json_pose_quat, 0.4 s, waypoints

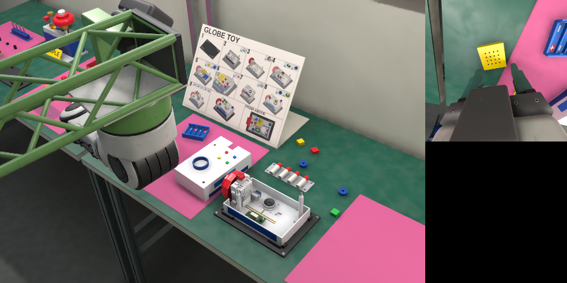R 612 537 28, 0 0 -100, 64 -77 0, 64. Base. Camera 25 -686 1068, 43 64 -64, 78 -62 -8
{"arm": {"position": [0.612, 0.537, 0.028], "rotation": [0.001, -0.941, -0.338, -0.001], "gripper": 0.064}, "base": [0.000, 0.000, 0.000]}

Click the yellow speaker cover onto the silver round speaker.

{"arm": {"position": [0.612, 0.537, 0.019], "rotation": [0.001, -0.940, -0.342, -0.001]}}
